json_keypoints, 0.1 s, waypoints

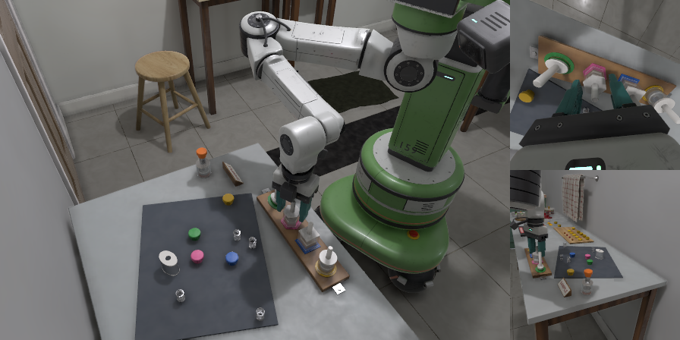R 678 -68 61, 0 0 -100, -14 99 0, 50. Base. Camera 1213 256 802, -55 -46 -70, -64 77 1
{"arm": {"points": [677.5, -67.9, 180.7, 682.9, -102.4, 60.7, 673.0, -33.2, 60.7]}, "base": [0.0, 0.0, 0.000]}

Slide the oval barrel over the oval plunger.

{"arm": {"points": [679.4, -69.4, 219.3, 684.1, -104.0, 99.3, 674.6, -34.7, 99.3]}, "base": [0.4, -0.2, 0.000]}
